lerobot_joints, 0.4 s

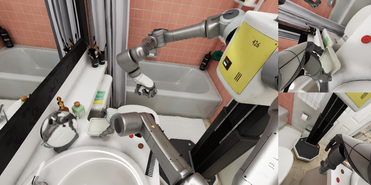R joints 57 31 -58 104 104 -99 -84, 469 -39 123, -1 0 -100, -97 23 1, 24, tips 15 23 122, 17 79 123, 7 47 80, -11 44 71. L joints 36 48 -57 108 41 -39 -25, 653 143 69, 53 5 -85, -13 99 -3, 82, tips 11 -5 134, 25 -102 137, 7 -103 135, -11 -100 131. Torso joints 861. Camera 540 532 660, -5 -74 -67, -99 -4 11
{"right_j1.pos": 57.0, "right_j2.pos": 30.8, "right_j3.pos": -57.7, "right_j4.pos": 104.4, "right_j5.pos": 103.5, "right_j6.pos": -99.0, "right_j7.pos": -84.1, "right_grip.pos": 23, "right_thumb_x.pos": 15.1, "right_thumb_y.pos": 22.6, "right_thumb_z.pos": 122.2, "right_index_x.pos": 16.8, "right_index_y.pos": 78.6, "right_index_z.pos": 123.3, "right_middle_x.pos": 6.6, "right_middle_y.pos": 46.9, "right_middle_z.pos": 80.1, "right_ring_x.pos": -11.1, "right_ring_y.pos": 43.7, "right_ring_z.pos": 71.4, "left_j1.pos": 36.2, "left_j2.pos": 48.1, "left_j3.pos": -57.5, "left_j4.pos": 108.3, "left_j5.pos": 40.7, "left_j6.pos": -38.6, "left_j7.pos": -25.4, "left_grip.pos": 79, "left_thumb_x.pos": 11.1, "left_thumb_y.pos": -4.8, "left_thumb_z.pos": 134.3, "left_index_x.pos": 25.1, "left_index_y.pos": -102.1, "left_index_z.pos": 136.6, "left_middle_x.pos": 7.1, "left_middle_y.pos": -103.4, "left_middle_z.pos": 135.0, "left_ring_x.pos": -11.3, "left_ring_y.pos": -100.1, "left_ring_z.pos": 131.3, "t1.pos": 861.0}

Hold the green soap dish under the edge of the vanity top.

{"right_j1.pos": 57.0, "right_j2.pos": 30.8, "right_j3.pos": -57.7, "right_j4.pos": 104.5, "right_j5.pos": 103.5, "right_j6.pos": -99.0, "right_j7.pos": -84.0, "right_grip.pos": 23, "right_thumb_x.pos": 14.8, "right_thumb_y.pos": 22.7, "right_thumb_z.pos": 122.2, "right_index_x.pos": 16.5, "right_index_y.pos": 78.7, "right_index_z.pos": 123.3, "right_middle_x.pos": 6.6, "right_middle_y.pos": 46.2, "right_middle_z.pos": 80.2, "right_ring_x.pos": -11.0, "right_ring_y.pos": 43.1, "right_ring_z.pos": 70.8, "left_j1.pos": 29.1, "left_j2.pos": 51.6, "left_j3.pos": -56.0, "left_j4.pos": 117.9, "left_j5.pos": 34.1, "left_j6.pos": -40.7, "left_j7.pos": -21.7, "left_grip.pos": 65, "left_thumb_x.pos": 13.1, "left_thumb_y.pos": -46.8, "left_thumb_z.pos": 128.3, "left_index_x.pos": 24.1, "left_index_y.pos": -83.1, "left_index_z.pos": 137.5, "left_middle_x.pos": 6.1, "left_middle_y.pos": -86.4, "left_middle_z.pos": 134.2, "left_ring_x.pos": -11.3, "left_ring_y.pos": -99.9, "left_ring_z.pos": 131.3, "t1.pos": 861.0}
